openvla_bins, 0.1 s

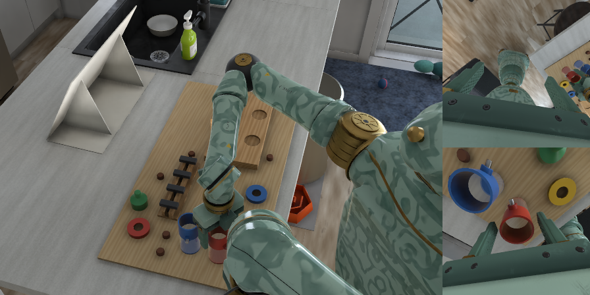R -7 206 1161, -1 70 72, 80 -43 43, 72. L 45 261 704, 0 70 71, -40 -66 64, 110. Base. Camera 1983, 0 -70 -71

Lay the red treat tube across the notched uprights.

128 128 128 128 128 128 87 128 128 128 128 128 128 255 128 128 128
